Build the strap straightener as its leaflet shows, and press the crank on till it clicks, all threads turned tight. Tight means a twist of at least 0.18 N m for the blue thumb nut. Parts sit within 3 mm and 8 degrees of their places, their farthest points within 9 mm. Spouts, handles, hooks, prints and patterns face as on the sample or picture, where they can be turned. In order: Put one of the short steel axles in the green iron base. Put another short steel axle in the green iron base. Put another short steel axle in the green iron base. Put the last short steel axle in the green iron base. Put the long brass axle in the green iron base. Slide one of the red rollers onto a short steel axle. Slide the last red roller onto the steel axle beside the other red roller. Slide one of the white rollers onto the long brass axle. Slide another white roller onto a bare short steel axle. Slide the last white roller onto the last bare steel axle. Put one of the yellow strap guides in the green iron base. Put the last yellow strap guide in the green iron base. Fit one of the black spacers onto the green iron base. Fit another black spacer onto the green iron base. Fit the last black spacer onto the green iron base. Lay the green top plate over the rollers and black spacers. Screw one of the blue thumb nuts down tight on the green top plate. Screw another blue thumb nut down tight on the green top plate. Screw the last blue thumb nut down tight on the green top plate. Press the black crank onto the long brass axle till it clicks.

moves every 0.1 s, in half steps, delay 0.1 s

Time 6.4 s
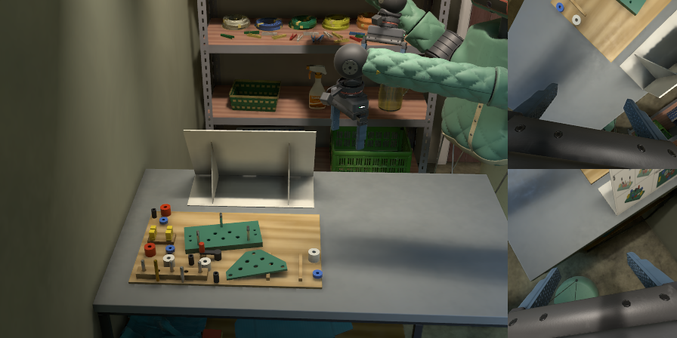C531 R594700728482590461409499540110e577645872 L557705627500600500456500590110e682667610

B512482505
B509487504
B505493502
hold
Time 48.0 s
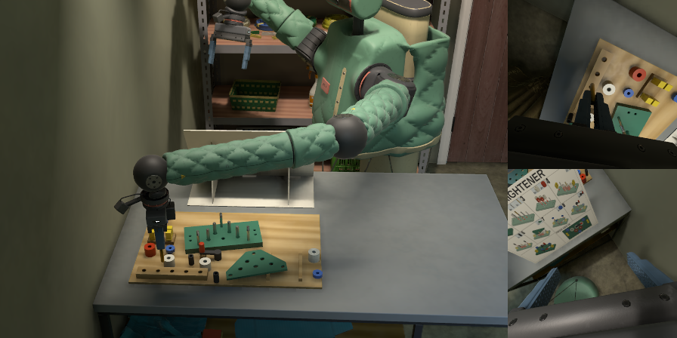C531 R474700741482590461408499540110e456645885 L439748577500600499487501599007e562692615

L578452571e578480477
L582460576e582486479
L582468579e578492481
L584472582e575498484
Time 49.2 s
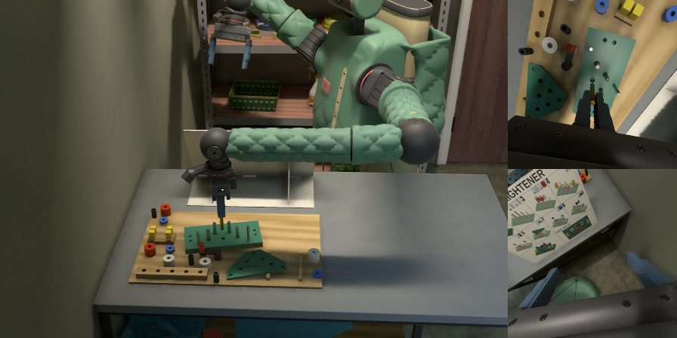C531 R474700740482590461408499540110e456646885 L473755608500600500487500599007e600694605

L502516503e489510498
L502506503e486502501
L500500503e486502501
Le486502501
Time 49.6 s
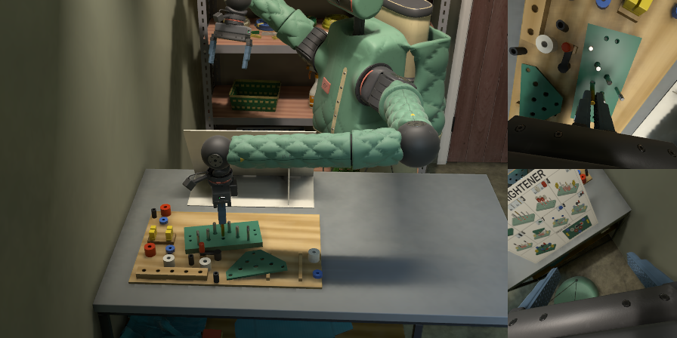C531 R474700741482590461408499540110e456646885 L474758609500600500487500599007e600695605

hold
L501494502
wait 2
L501500502
L502506503
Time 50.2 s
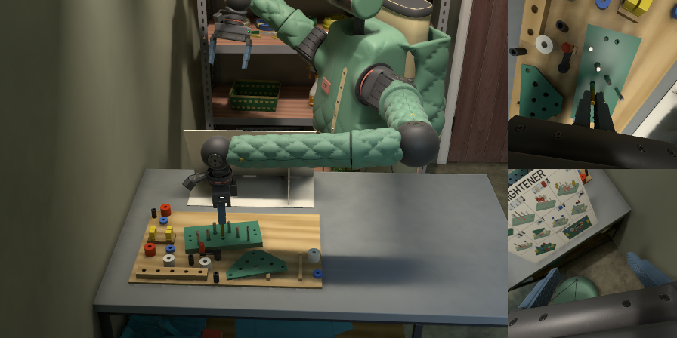C531 R474700741482590461408499540110e456646885 L473758608500600500487500599007e600695605

L502514503
L501516502
L501512502
L501506502
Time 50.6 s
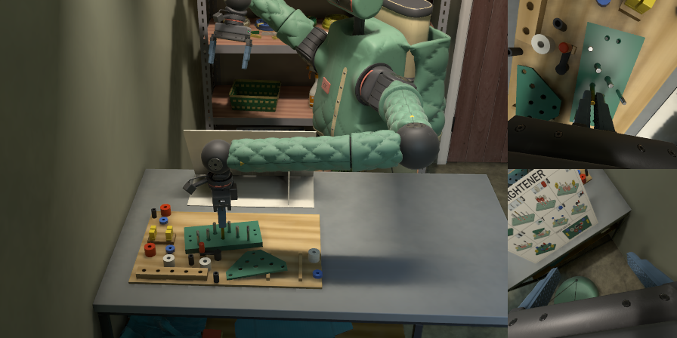C531 R474700741482590461408499540110e456646885 L473762608500600500487500599007e600697604

L501504502
L501506502
hold
L500500503
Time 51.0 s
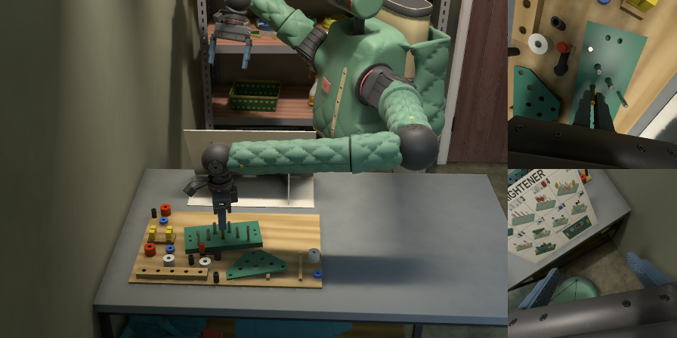C531 R474700741482590461408499540110e456646885 L474764608500600500487500599007e600697604

hold
hold
L501498502501500502510
L501498502501500502508
hold
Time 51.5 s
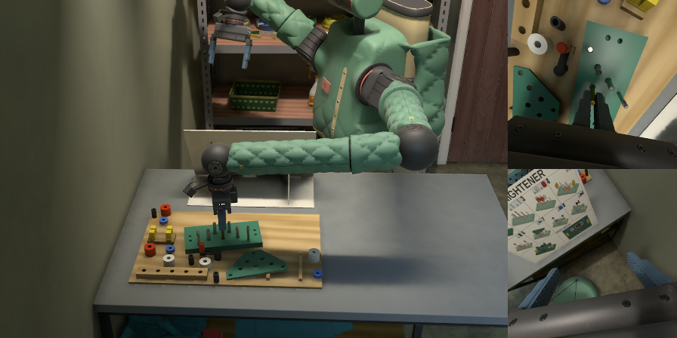C531 R474700741482590461408499540110e456646885 L473764608500600500487500599015e600698604

hold
L502484503
L502464503
L497450502
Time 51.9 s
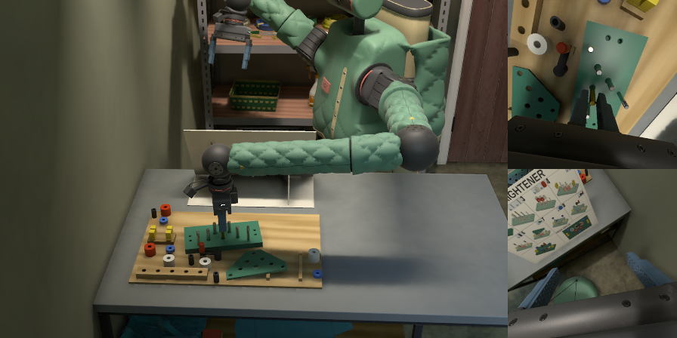C531 R474700741482590461408499540110e456646885 L474763608500600500487500599015e600697604

L491450502e478480507
L472464496e457480510
L443482490e430484513
L419504486499500498530
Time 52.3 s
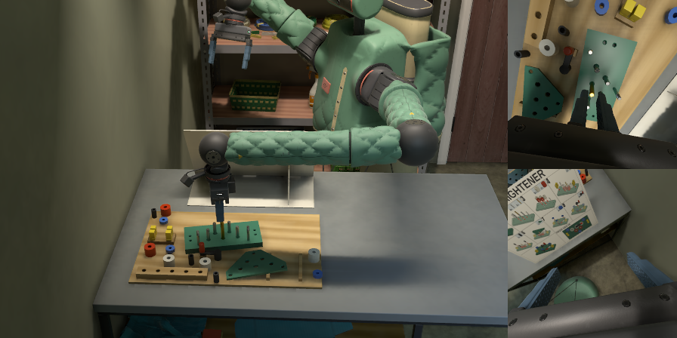C531 R474700741482590461408499540110e456646885 L469754608500600500487499599015e594693606

L404516482
L400522480e384508525
L400520480e384510529
L401518481e382516533
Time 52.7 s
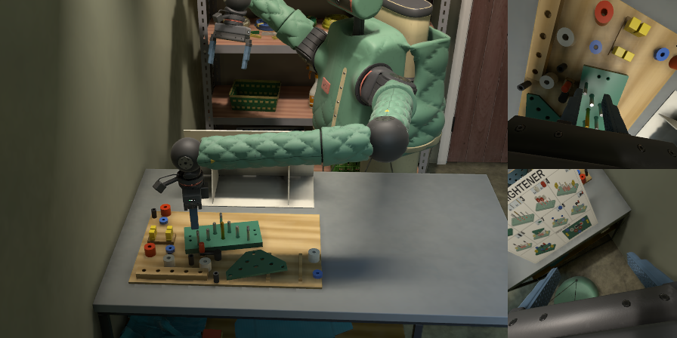C531 R474700740482590461408499540110e456646885 L452758604501600500487500599043e579693609

L400520483e382522539
L405522483e384526542
L419524486e400530540
L444522489e421530532
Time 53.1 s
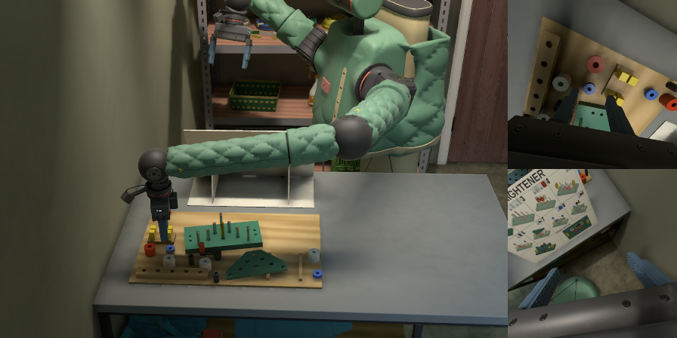C531 R474700741482590461408499540110e456645885 L430763599501600501487500599045e553697617

L471516494
L489510498
L497504500
L501502502
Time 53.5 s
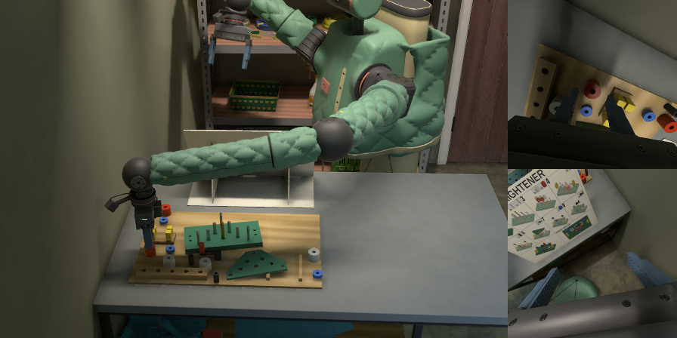C531 R474700741482590461408499540110e456645885 L424767598501600500487500599045e549699619

hold
hold
hold
hold
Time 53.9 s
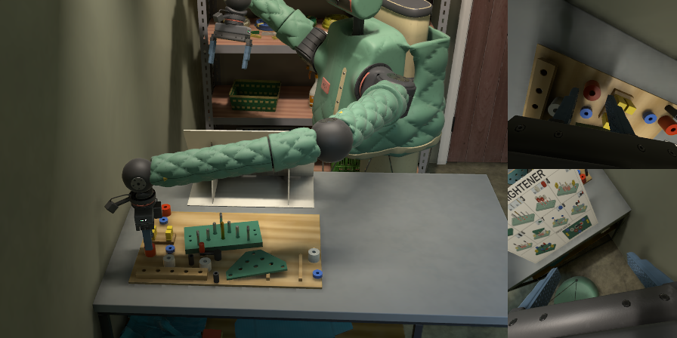C531 R474700741482590461408499540110e456646885 L424768598500600500487500599045e548699619

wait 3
L501494502
hold
hold
L502496503
L502498503
L502512503
L501524502
